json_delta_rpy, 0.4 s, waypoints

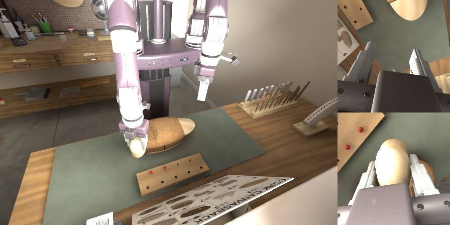R 477 -285 146, 1 0 -100, -59 -81 -1, 51. L 453 -3 310, 0 1 -100, -80 60 0, 59. Base. Camera 869 -335 644, -69 32 -65, 39 92 4

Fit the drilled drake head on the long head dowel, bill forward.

{"right": {"position": {"x": -7.3, "y": 6.6, "z": 10.7}, "rotation": {"roll": -0.1, "pitch": 0.3, "yaw": 17.7}, "grip": 0.44}, "left": {"position": {"x": 0.6, "y": -0.9, "z": -0.8}, "rotation": {"roll": 0.0, "pitch": 0.4, "yaw": 0.4}}, "base": {"forward": 0.0, "left": -0.2, "turn_left": 0.0}}
